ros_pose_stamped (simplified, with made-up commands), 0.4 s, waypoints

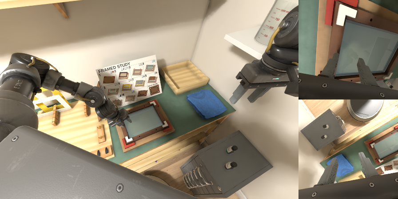R 450 -170 461, 0 0 -100, -42 91 0, 50. L 407 280 78, 23 -25 -94, 64 -69 34, 45. Base. Head 20 52. Camera 121 26 769, 58 21 -79, 34 -94 0
right_pose: {position: {x: 0.4504, y: -0.1702, z: 0.4613}, orientation: {x: 0.214, y: -0.977, z: 0.000, w: 0.002}}
right_gripper: {position: 0.0505}
left_pose: {position: {x: 0.4071, y: 0.2803, z: 0.0781}, orientation: {x: 0.916, y: 0.363, z: 0.062, w: 0.160}}
left_gripper: {position: 0.0454}
base: {forward: 0.0000, left: 0.0000, turn_left: 0.000}
head: {pan: 0.348, tilt: 0.907}

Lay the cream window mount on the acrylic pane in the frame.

right_pose: {position: {x: 0.4501, y: -0.1699, z: 0.4615}, orientation: {x: 0.214, y: -0.977, z: 0.000, w: 0.002}}
left_pose: {position: {x: 0.3985, y: 0.3293, z: 0.1147}, orientation: {x: 0.942, y: 0.297, z: 0.046, w: 0.149}}
left_gripper: {position: 0.0204}
head: {pan: 0.347, tilt: 0.907}
